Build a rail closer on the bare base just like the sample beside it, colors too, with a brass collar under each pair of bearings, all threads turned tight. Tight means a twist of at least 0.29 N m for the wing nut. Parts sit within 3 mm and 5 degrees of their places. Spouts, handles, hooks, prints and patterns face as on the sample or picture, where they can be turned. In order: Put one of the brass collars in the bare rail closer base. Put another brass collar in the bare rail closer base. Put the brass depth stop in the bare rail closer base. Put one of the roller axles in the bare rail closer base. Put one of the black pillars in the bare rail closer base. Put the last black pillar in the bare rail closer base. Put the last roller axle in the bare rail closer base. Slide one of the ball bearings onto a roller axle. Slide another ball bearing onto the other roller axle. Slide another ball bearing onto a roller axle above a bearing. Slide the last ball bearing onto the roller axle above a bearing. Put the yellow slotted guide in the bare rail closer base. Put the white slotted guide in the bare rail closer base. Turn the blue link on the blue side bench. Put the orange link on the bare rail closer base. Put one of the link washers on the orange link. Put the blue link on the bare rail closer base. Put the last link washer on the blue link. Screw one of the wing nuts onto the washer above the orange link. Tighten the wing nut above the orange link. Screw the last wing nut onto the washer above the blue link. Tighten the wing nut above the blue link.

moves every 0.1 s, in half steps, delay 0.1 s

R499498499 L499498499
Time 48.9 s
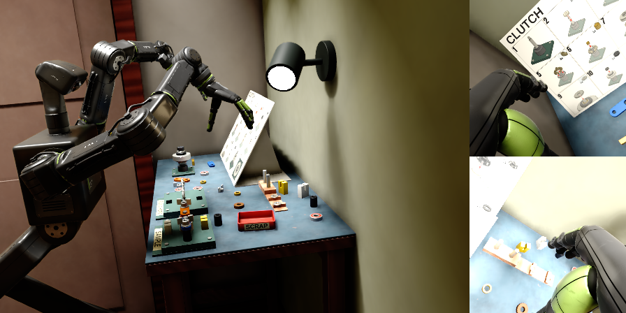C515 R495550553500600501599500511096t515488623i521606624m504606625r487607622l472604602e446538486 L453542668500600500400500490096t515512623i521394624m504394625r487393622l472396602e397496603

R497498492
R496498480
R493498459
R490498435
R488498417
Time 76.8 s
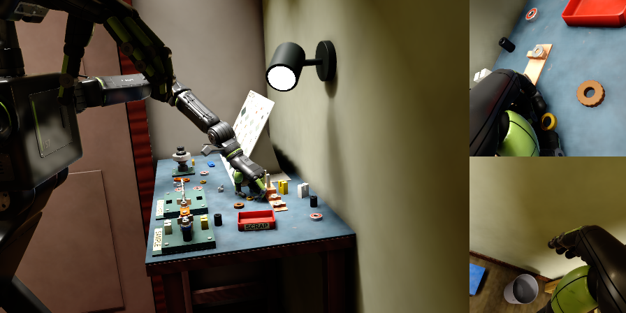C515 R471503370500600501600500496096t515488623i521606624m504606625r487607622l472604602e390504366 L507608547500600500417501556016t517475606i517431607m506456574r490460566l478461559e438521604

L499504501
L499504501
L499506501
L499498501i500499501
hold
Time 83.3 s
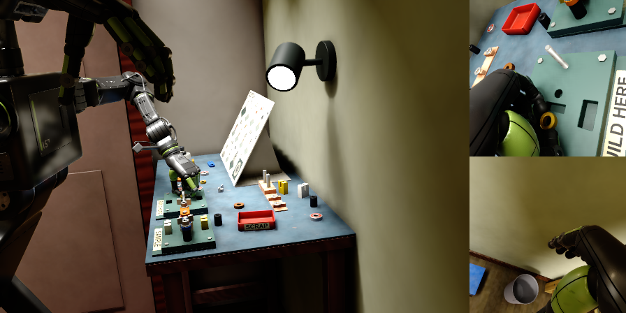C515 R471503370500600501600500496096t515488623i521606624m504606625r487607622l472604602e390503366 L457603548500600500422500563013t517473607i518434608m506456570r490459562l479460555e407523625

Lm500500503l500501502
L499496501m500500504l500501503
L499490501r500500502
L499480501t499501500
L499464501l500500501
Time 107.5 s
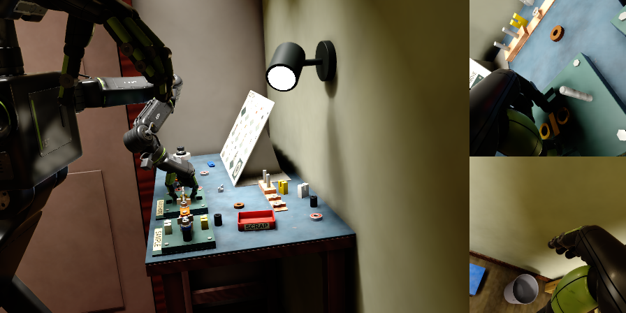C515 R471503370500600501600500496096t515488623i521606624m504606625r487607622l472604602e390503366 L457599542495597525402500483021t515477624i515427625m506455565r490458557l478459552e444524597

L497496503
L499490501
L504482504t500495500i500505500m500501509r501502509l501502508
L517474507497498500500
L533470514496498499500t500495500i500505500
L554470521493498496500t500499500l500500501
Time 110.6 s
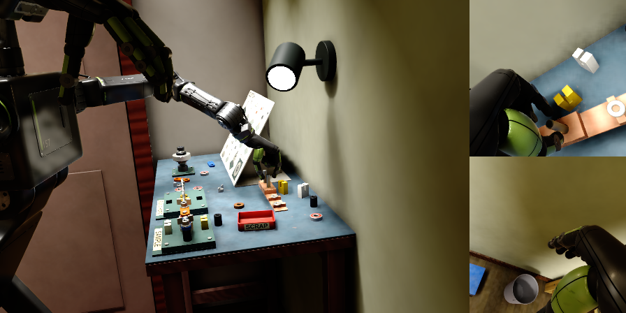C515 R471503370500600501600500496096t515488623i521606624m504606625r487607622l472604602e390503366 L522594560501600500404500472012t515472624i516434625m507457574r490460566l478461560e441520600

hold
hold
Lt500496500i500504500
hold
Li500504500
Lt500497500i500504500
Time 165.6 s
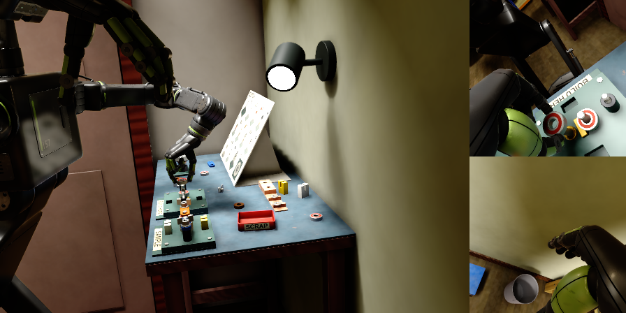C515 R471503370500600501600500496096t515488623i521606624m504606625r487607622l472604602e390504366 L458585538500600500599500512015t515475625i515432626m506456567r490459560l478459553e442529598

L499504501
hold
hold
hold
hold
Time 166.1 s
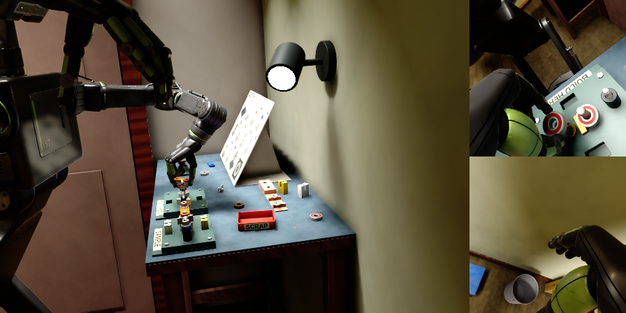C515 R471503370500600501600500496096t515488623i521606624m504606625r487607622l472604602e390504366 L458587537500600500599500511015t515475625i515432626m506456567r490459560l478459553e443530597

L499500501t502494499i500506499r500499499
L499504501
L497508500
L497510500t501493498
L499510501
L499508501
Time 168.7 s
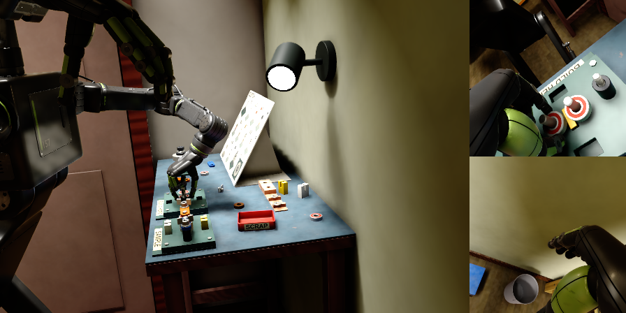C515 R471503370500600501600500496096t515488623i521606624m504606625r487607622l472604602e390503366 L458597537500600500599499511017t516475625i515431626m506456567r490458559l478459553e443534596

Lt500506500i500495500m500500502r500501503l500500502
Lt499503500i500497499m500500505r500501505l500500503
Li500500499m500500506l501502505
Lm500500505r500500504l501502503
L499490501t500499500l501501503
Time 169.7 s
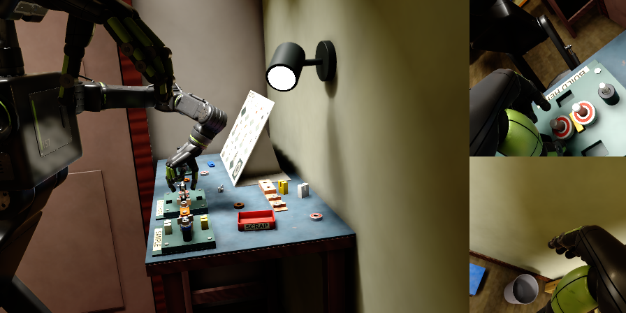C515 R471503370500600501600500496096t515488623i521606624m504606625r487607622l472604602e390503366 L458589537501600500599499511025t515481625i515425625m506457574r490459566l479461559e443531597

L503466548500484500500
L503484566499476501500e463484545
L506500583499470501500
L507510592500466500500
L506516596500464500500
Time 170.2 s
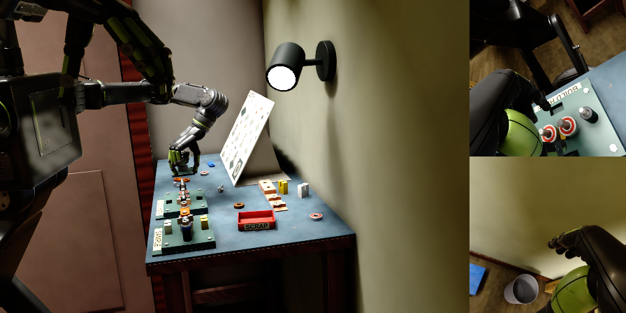C515 R471503370500600501600500496096t515488623i521606624m504606625r487607622l472604602e390503366 L460582551500600500596500529026t515481625i515425625m506457574r490459566l479461559e434526608

L506514596500464500500
L507514594500466500500
L507514594501466499500e452494530
L507514594503466500500e460490524
L507514594501464501500
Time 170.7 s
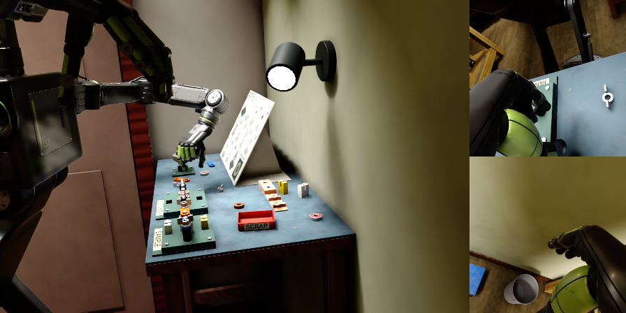C515 R471503370500600501600500496096t515488623i521606624m504606625r487607622l472604602e390503366 L462586577500600500581500559026t515481625i515425625m506457574r490459566l479461559e418527620

L507514594500464500500
L506512596501466499500
L506514593501466499500
L505516590500466500500
L506520578500472500500
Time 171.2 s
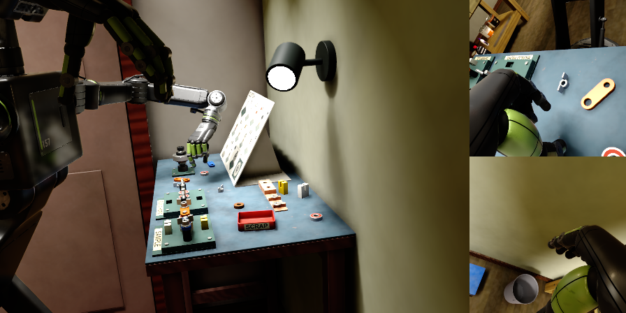C515 R471503370500600501600500496096t515488623i521606624m504606625r487607622l472604602e390503366 L465591604500600500556500583026t515481625i515425625m506457574r490459566l479461559e410526624

L505524561501478499500
L502526537501486499500
L500524518503492500500
L499512507
L497502503500500500500
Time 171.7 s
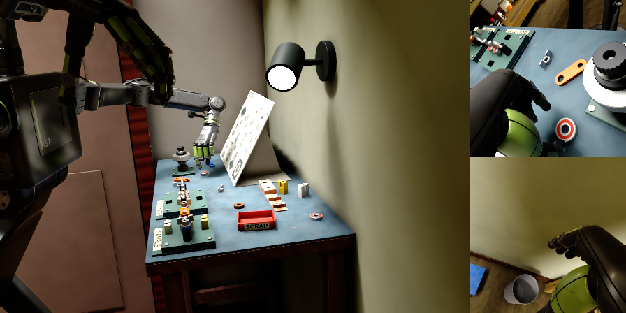C515 R471503370500600501600500496096t515488623i521606624m504606625r487607622l472604602e390503366 L466597618500600500540500592026t515481625i515425625m506457574r490459566l479461559e411529623

hold
L499498499
hold
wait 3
L499496499
hold
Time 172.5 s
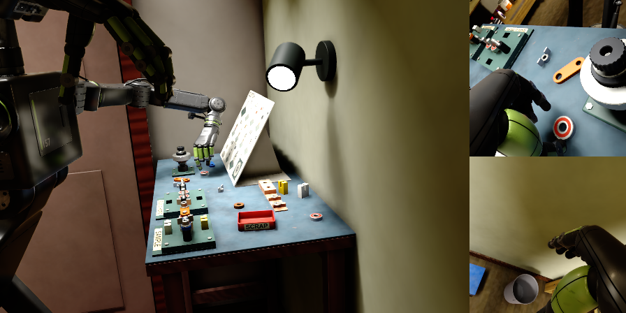C515 R471503370500600501600500496096t515488623i521606624m504606625r487607622l472604602e390503366 L466598618500600500540500592026t515481625i515425625m506457574r490459566l479461559e411529623

hold
hold
L497504500
L496510502
L496520502
L496526502
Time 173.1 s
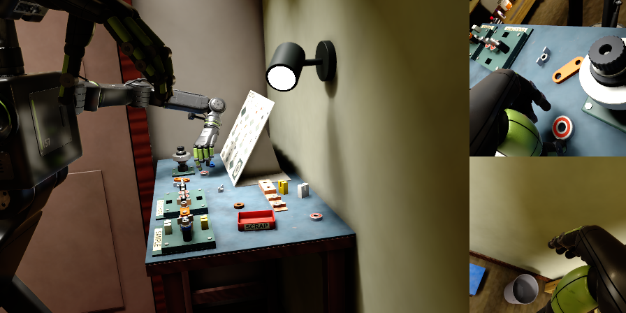C515 R471503370500600501600500496096t515488623i521606624m504606625r487607622l472604602e390503366 L466599618500600500540500592026t515481625i515425625m506457574r490459566l479461559e411530623

L497524500
L497518500
L497510500
hold
L497502500t500495500i500505500
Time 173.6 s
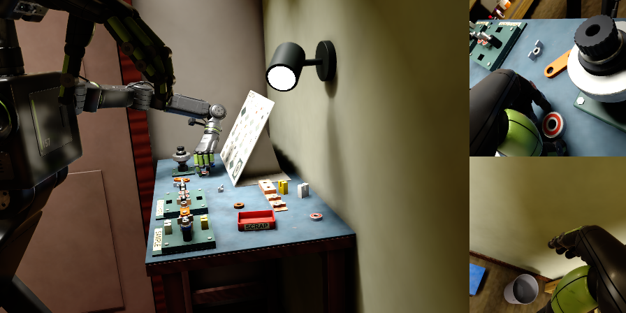C515 R471503370500600501600500496096t515488623i521606624m504606625r487607622l472604602e390503366 L466604619500600500540500592026t515481624i515425625m506457574r490459566l479461559e412532622

hold
Li500505500
Lt500494500i500505500
L497502500500500500500i500505500
Lt500494500i500506500
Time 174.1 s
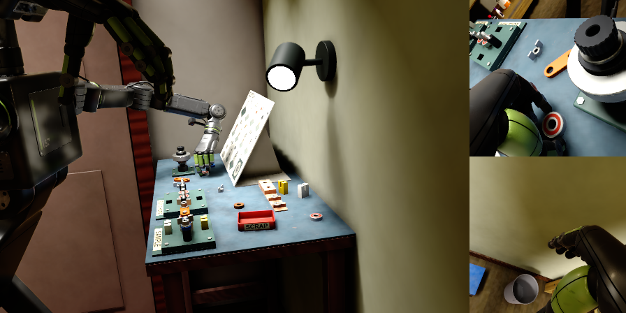C515 R471503370500600501600500496096t515488623i521606624m504606625r487607622l472604602e390503366 L466604619500600500540500592021t515479625i515429625m506457574r490459566l479461559e412532622

Lt500493500i500506500
Lt500498499i500502499
Lt501494498i501506498m500500499r500500499
Lt501493498i501507498m500500497r500500497l500500497
L497502500
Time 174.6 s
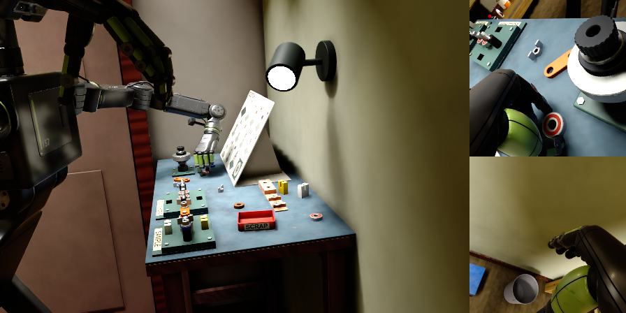C515 R471503370500600501600500496096t515488623i521606624m504606625r487607622l472604602e390503366 L466604619500600500540500592017t515476624i515433625m506456573r490459566l479461559e412532622

Lm500500497r500500497
Lm500500497r500500497l500500498
hold
Lm500500497r500499497l501499498
L497498500e500492500
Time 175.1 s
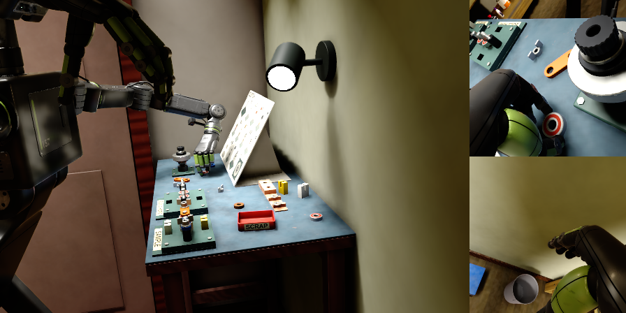C515 R471503370500600501600500496096t515488623i521606624m504606625r487607622l472604602e390503366 L466604619500600500540500592016t515476624i515433625m507456569r490460561l478460555e412532622

L497490497
L496478483
L494468465500504500500
L492462445500506500500
L488462426500508500500
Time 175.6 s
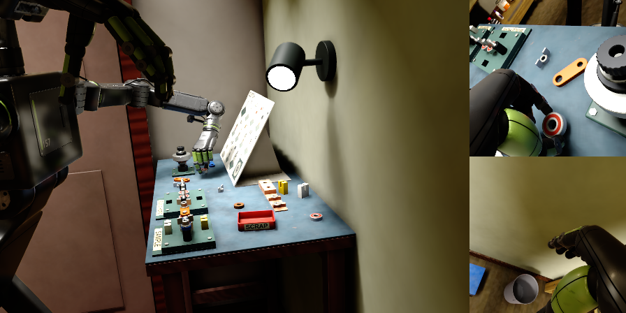C515 R471503370500600500600500496096t515488623i521606624m504606625r487607622l472604602e390503366 L465600613500600501542499591016t515476624i515433625m507456567r490459560l479460554e410529623

L488464411500510500500
L487466406500510500500
L487468403497510500500
L487468403497510500500e511492496
L487468403500510500500e519490493
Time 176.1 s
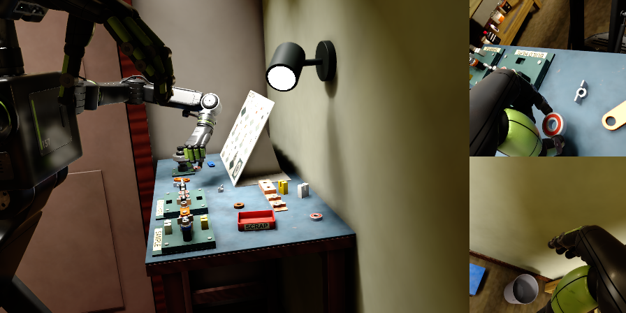C515 R471503370500600501600500496096t515488623i521606624m504606625r487607622l472604602e390503366 L462591588500600500550500587016t515476624i515433625m507456567r490459560l479460554e407527625

L487468403500510500500
L486468405497510500500
L489468404499510499500
L487472409500508500500
L488480414499508501500
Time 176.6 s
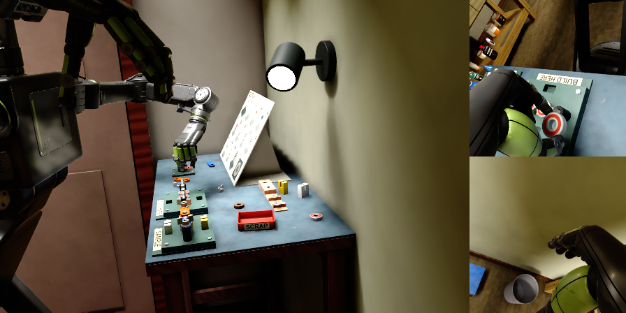C515 R471503370500600501600500496096t515488623i521606624m504606625r487607622l472604602e390503366 L459583562500600501558499581016t515476624i515433625m507456567r490459560l479460554e414526622

L490494430497508500500e538500478
L491512450499506499500
L494524471
L496530489
L497524500
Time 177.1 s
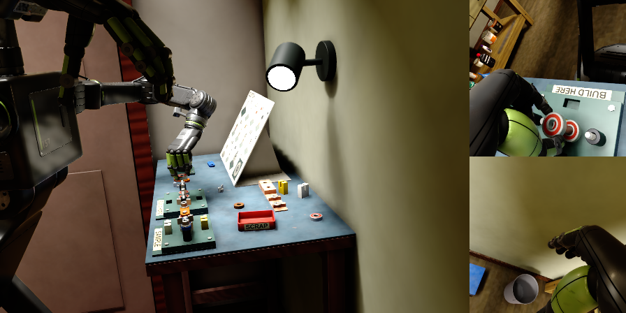C515 R471503370500600501600500496096t515488623i521606624m504606625r487607622l472604602e390503366 L457585547500600500562500578016t515476624i515433625m507456567r490459560l479460554e423527617

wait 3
L499498501
hold
hold
L499498504
hold
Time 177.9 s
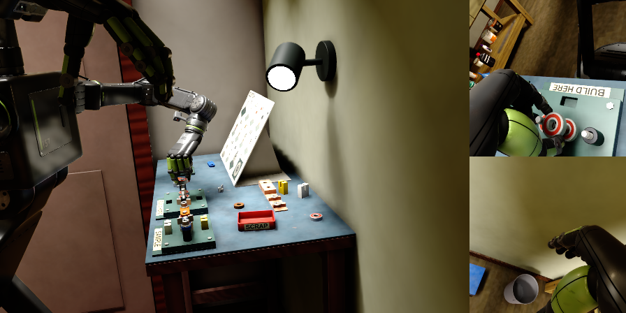C515 R471503370500600501600500496096t515488623i521606624m504606625r487607622l472604602e390503366 L457587547500600500562500579016t515476624i515433625m507456567r490459560l479460554e423528616

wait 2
L497500500
L496502499
L496504499
L497506500
L497508500
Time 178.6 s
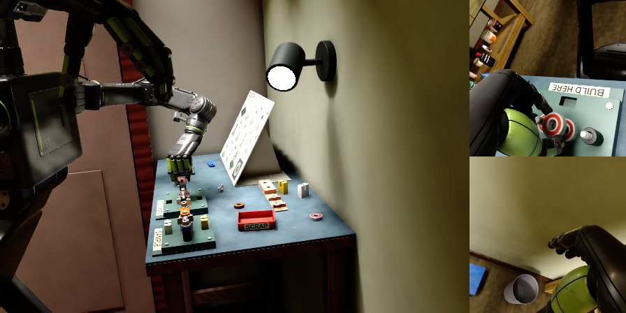C515 R471503370500600501600500496096t515488623i521606624m504606625r487607622l472604602e390503366 L457588547500600500562500579016t515476624i515433625m507456567r490459560l479460554e423528616

L499510501
L499510501
L499508501
L499508501
L499510501
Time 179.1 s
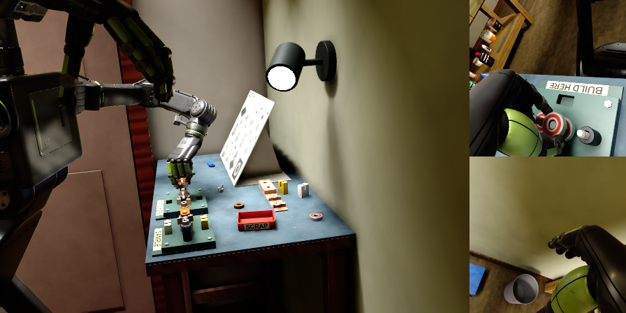C515 R471503370500600501600500496096t515488623i521606624m504606625r487607622l472604602e390503366 L457591547500600500562500579016t515476624i515433625m507456567r490459560l479460554e423529616

L496510502
L496508502t499493499l500500499
L499508501
L499510501
L499506501
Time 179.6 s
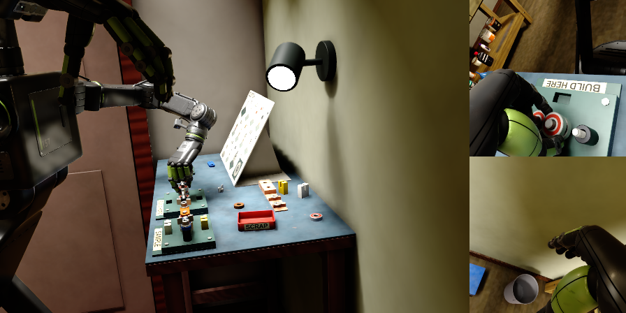C515 R471503370500600501600500496096t515488623i521606624m504606625r487607622l472604602e390503366 L457594547500600500562500579016t514476624i515433625m507456567r490459559l479460553e423531616

L499502501
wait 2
Lt501495499i501505499
Lt500498500i500502500
Lt500501500i500499500
Lt500503500i500497500
Lt500505500i500495500
hold
Lt500502500m500500503r500500502l500500502
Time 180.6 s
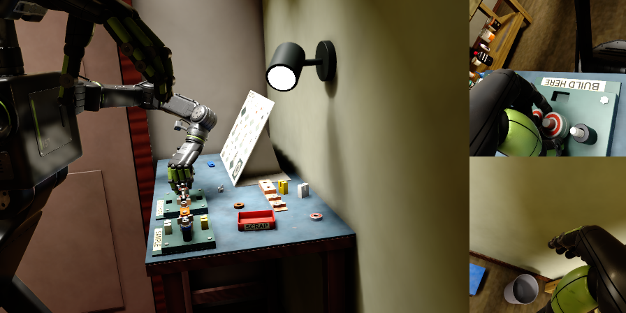C515 R471503370500600501600500496096t515488623i521606624m504606625r487607622l472604602e390503366 L457595547500600500562500579021t514479625i515430625m507456567r490459559l479460553e424531616

Lt501500500i500499500m500500505r500501505l500501504
L499496501m500500505
L499488501m500500504r500501504l500501504
L499478501t500502500i500498500l500500502
L500464500499500499500m500500502r500500502l500500502
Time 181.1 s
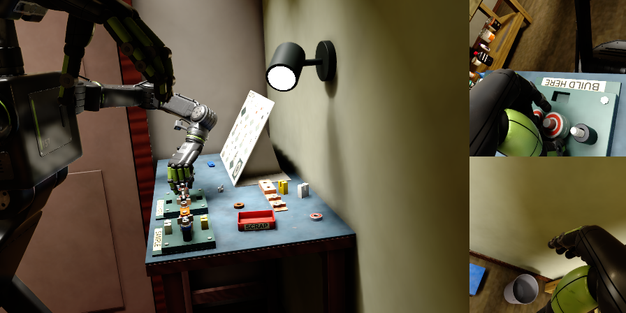C515 R471503370500600501600500496096t515488623i521606624m504606625r487607622l472604602e390503366 L457594547500600500562500579024t515480625i515427626m507457572r490460564l478461557e423531616

L504452498497498495500t500501500
L518452492499492492500e500480503
L533464484502484489500e514478494
L554482473503476484500e525488484
L570498466503470481500
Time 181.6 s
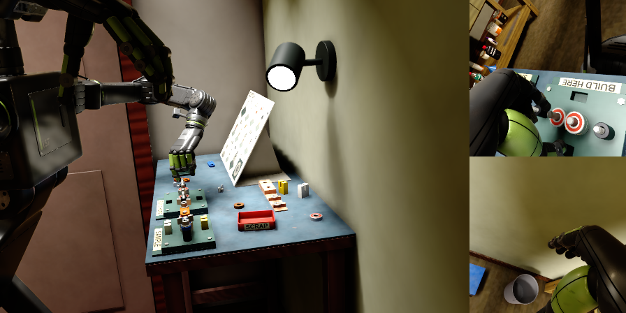C515 R471503370500600501600500496096t515488623i521606624m504606625r487607622l472604602e390504366 L461583545506600500557496582026t514482625i515425626m507457574r490460566l478461559e424526616

L580508461504466480500
L582514458504462480500
L582514458503462479500
L584514460500462479500
L584514460500460479500e539500459
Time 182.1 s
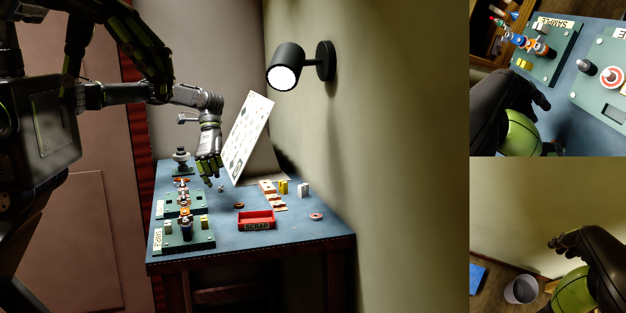C515 R471503370500600501600500496096t515488623i521606624m504606625r487607622l472604602e390504366 L483585534522597508526486595026t514482625i515425626m507457574r490460566l478461559e433527609

L585516458502460480500e541498454
L587514457499460480500e542500449
L585518458499460480500e541508445
L585514458497460482500
L585512458497460482500
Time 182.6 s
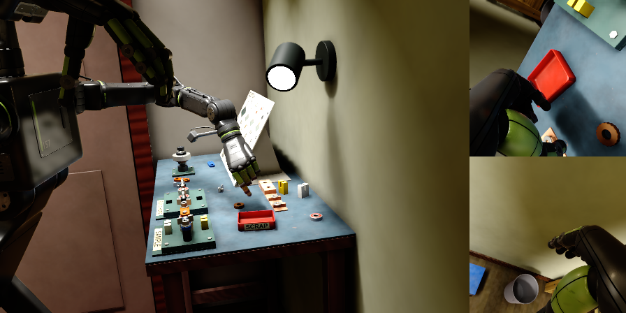C515 R471503370500600501600500496096t515488623i521606624m504606625r487607622l472604602e390504366 L508589523533592519487484598026t514482625i515425626m507457574r490460566l478461559e444528596

L585516458498460485500
L585516458496460483500
L587514459495460485500
L587514459495460485500
L580516461494462486500
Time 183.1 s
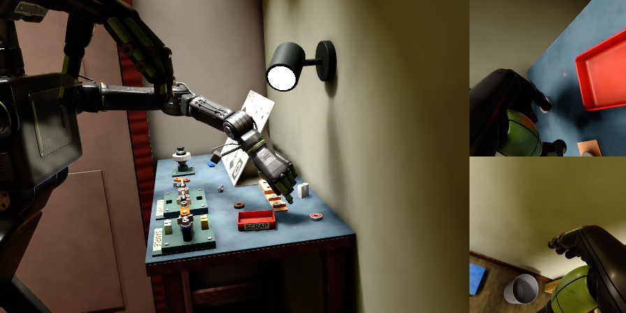C515 R471503370500600501600500496096t515488623i521606624m504606625r487607622l472604602e390504366 L532593511536588529450492586026t514482625i515425626m507457574r490460566l478461559e454532574

L569518468495466488500
L548518479497476492500
L530514487497484495500
L514510496
hold
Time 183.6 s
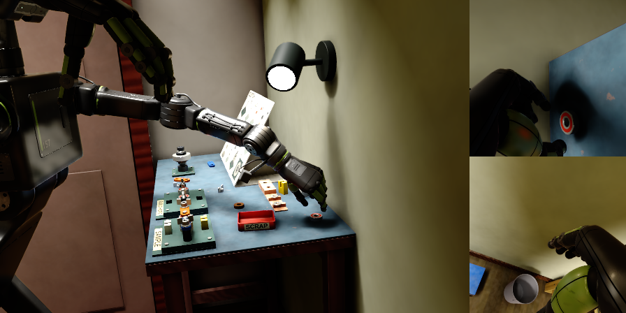C515 R471503370500600501600500496096t515488623i521606624m504606625r487607622l472604602e390504366 L548597503535587535429500570026t514482625i515425626m507457574r490460566l478461559e456538550

hold
hold
hold
hold
hold
L496496502
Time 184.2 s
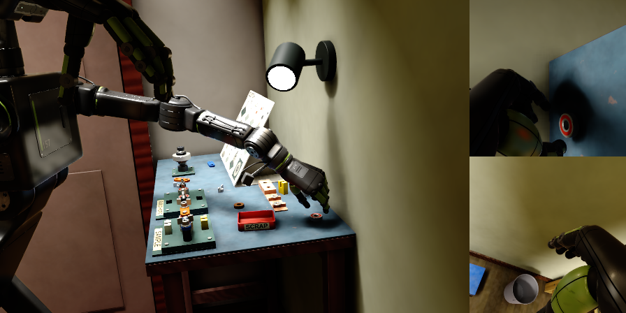C515 R471503370500600501600500496096t515488623i521606624m504606625r487607622l472604602e390503366 L549598503535587535429501570026t514482625i515425626m507457574r490460566l478461559e456538549

hold
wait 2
L498502506
L499508507
L499516507
L499522504
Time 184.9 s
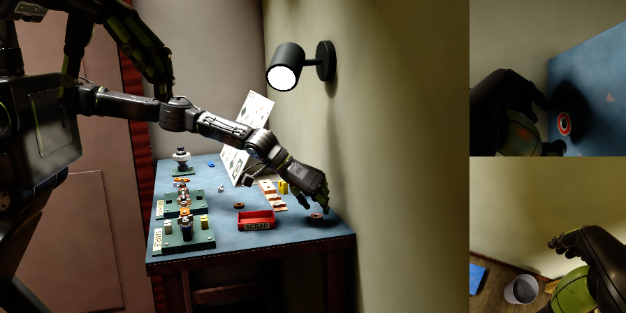C515 R471503370500600501600500496096t515488623i521606624m504606625r487607622l472604602e390503366 L549600503535587535428501570026t514482625i515425626m507457574r490460566l478461559e456539549

L496524504
L496518502
L496508502
Lt501500500
hold
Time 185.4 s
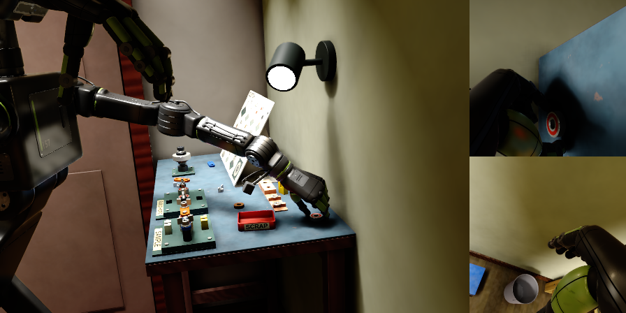C515 R471503370500600501600500496096t515488623i521606624m504606625r487607622l472604602e390503366 L549604503535587535429501570026t514482625i514425625m507457574r490460566l478461559e455542547

Lt501494500i500505500
hold
Li500506500
Lt502495500i501507500
Lt502495500i501507500
Lt501495500i501508500
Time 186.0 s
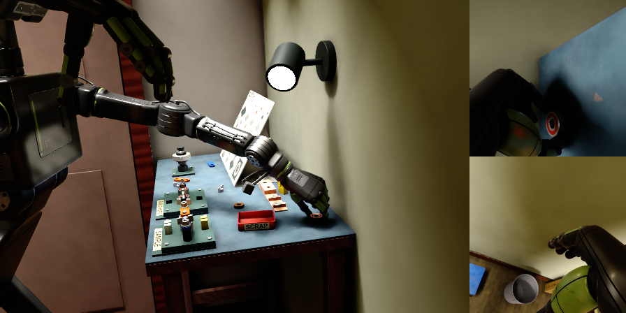C515 R471503370500600501600500496096t515488623i521606624m504606625r487607622l472604602e390503366 L549604503535587535429501570018t514476625i514429626m507457574r490460566l478461559e455542546

Lt501494500i501508500
Lt501496499i501507498r500500499
L496504504501498501500t502494498i502509497m500500497r500500497l501500498
Lt501494498
Lm500500497r500500497l501500497
Li501507499m500500497r500500497
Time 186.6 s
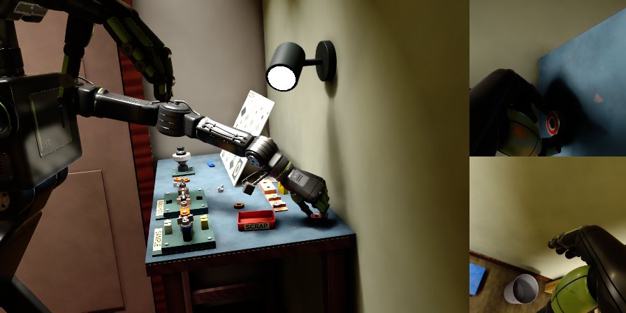C515 R471503370500600501600500496096t515488623i521606624m504606625r487607622l472604602e390503366 L549604503535587535428501570016t514475624i515432625m507457572r490460564l479461558e455542546

Lm500500497r500500497l500500498
L495502506
L493496507500502500500m500500497r500499498l500499498
L488488508500504500500e504486522
L472476513500512500500t501495499i501506499
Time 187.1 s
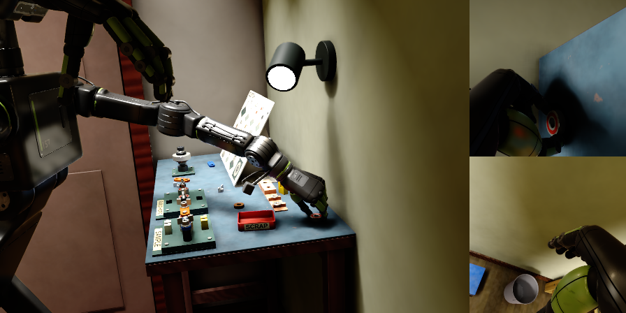C515 R471503370500600501600500496096t515488623i521606624m504606625r487607622l472604602e390503366 L549604503536587535429501570015t514475624i515432626m507457568r490460560l479460555e455542547

L456466520499522501500t501496499
L432470531499534501500m500500501r499499500
L414470536500544500500t500495499r499499501l500500501
L405474538500548500500
L402476539500550503500
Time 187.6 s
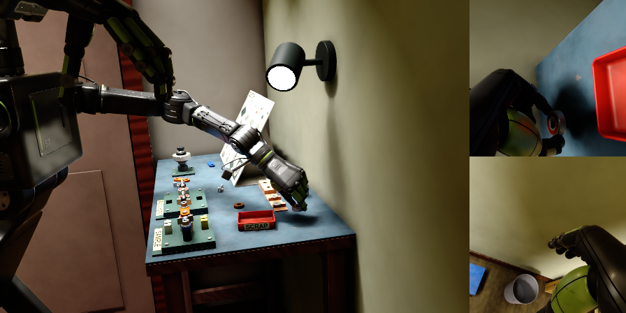C515 R471503370500600501600500496096t515488623i521606624m504606625r487607622l472604602e390503366 L536597509543586526448501585016t515475624i515432626m507457567r490459560l479460554e454536573

L403478540500552503500t501493499e460468593
L406478540499552501500i501506499r500500499l501500499e457464585
L406478540499552501500m500499499
L403478540499552501500t500494499
L406476540499552501500i500507498
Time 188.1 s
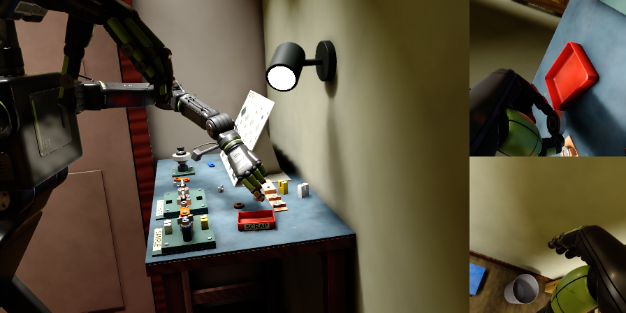C515 R471503370500600501600500496096t515488623i521606624m504606625r487607622l472604602e390504366 L510592519550587504492500600016t515475624i515432626m507456567r490458560l479460554e442529599

L406478540499552501500
L407478538499552501500
L407478538499552501500
L409476539500552500500e451496537
L409478539500552500500e457488531
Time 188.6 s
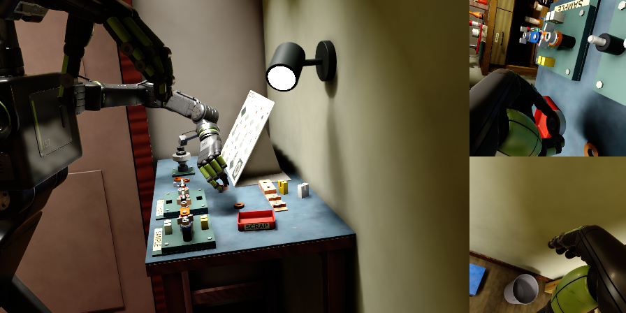C515 R471503370500600501600500496096t515488623i521606624m504606625r487607622l472604602e390503366 L485587528546587481538500592016t515475624i515432625m507456566r490458560l479460554e426530614

L410478538499550501500
L414482536499548501500
L427494531499542501500
L445508523500534500500
L465516515500520500500
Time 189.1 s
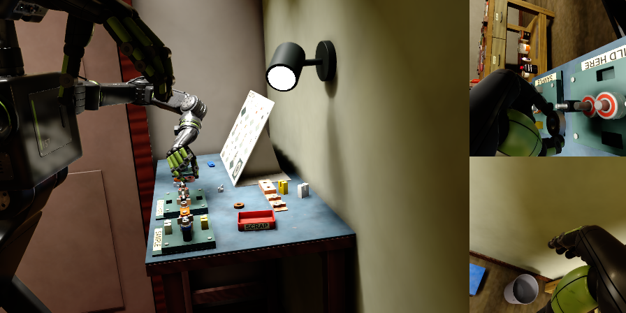C515 R471503370500600501600500496096t515488623i521606624m504606625r487607622l472604602e390503366 L462583537533587463574500567016t515475624i515432625m507456566r490458560l479460554e415528621

L482520508501510501500t500494499i501505499
L492514503t500495499m499500501
hold
Lr500500501l500500501
hold
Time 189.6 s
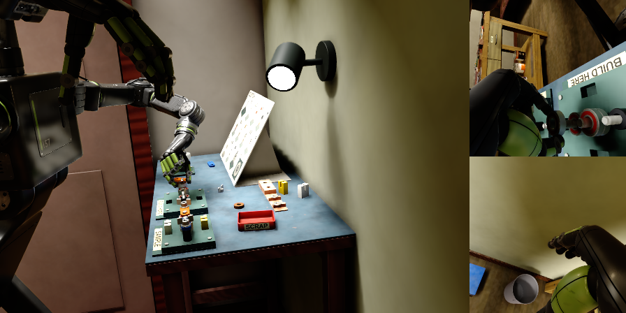C515 R471503370500600501600500496096t515488623i521606624m504606625r487607622l472604602e390503366 L457587539529587460580500560016t515475624i515432625m506456567r490459560l479460554e414529622

hold
hold
L501498501
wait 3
L499500499
L501502496
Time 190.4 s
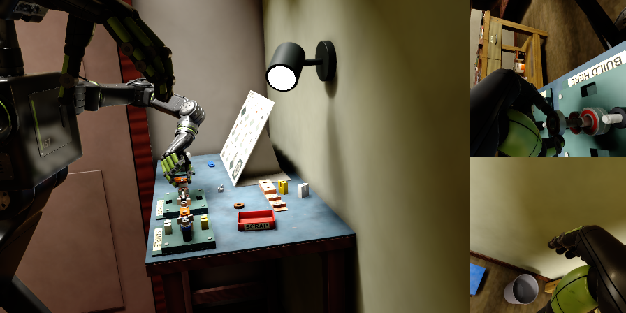C515 R471503370500600501600500496096t515488623i521606624m504606625r487607622l472604602e390503366 L458587539529587460580500560016t514475624i515432625m506456567r490459560l478460555e414529622

L500504494
L500508497
L499508499
L499508501
L499508501
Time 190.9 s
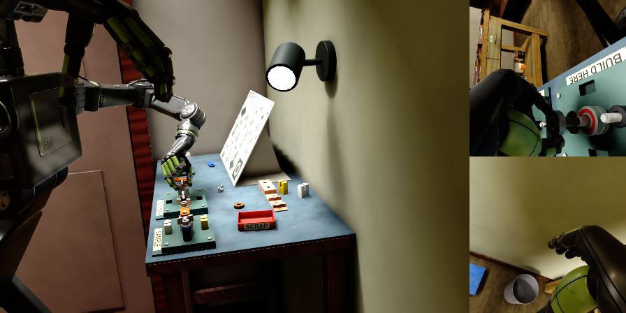C515 R471503370500600501600500496096t515488623i521606624m504606625r487607622l472604602e390503366 L458589538529587460580500560016t514475624i515432625m506456567r490459560l478460555e415530621

L499508501
L499508501
L499510501
L497510500
L497508500
